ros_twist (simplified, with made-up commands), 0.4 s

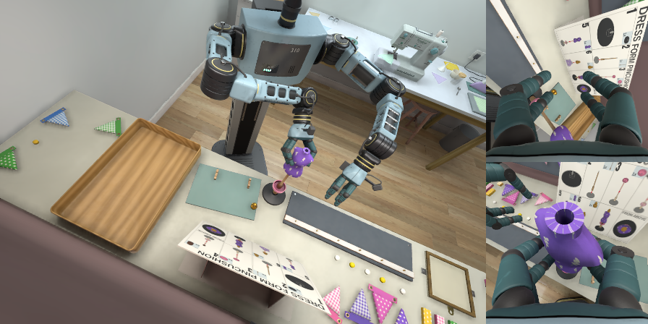R 511 10 306, 76 -6 -64, -8 -100 0, 43, tips 19 -30 131, 19 29 131, -19 29 131, -19 -27 130. L 645 118 282, 43 -47 -77, 47 -61 64, 44, tips 18 30 131, 19 -31 131, -19 -30 131, -19 30 131. Base. Camera 865 -350 937, -49 21 -85, 14 98 16

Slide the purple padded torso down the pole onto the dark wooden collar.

right_twist: {linear: {x: 0.001, y: -0.002, z: -0.161}, angular: {x: 0.00, y: 0.00, z: 0.49}}
right_gripper: {position: 0.028}
right_thumb: {thumb_x: 0.000, thumb_y: 0.000, thumb_z: 0.000}
right_index: {index_x: 0.000, index_y: 0.000, index_z: 0.000}
right_middle: {middle_x: 0.000, middle_y: 0.000, middle_z: 0.000}
right_ring: {ring_x: 0.000, ring_y: 0.000, ring_z: 0.000}
left_twist: {linear: {x: 0.000, y: 0.000, z: 0.000}, angular: {x: 0.00, y: 0.00, z: 0.00}}
left_gripper: {position: 0.045}
left_thumb: {thumb_x: 0.000, thumb_y: 0.000, thumb_z: 0.000}
left_index: {index_x: 0.000, index_y: 0.000, index_z: 0.000}
left_middle: {middle_x: 0.000, middle_y: 0.000, middle_z: 0.000}
left_ring: {ring_x: 0.000, ring_y: 0.000, ring_z: 0.000}
cmd_vel: {linear: {x: 0.000, y: 0.000}, angular: {z: 0.000}}
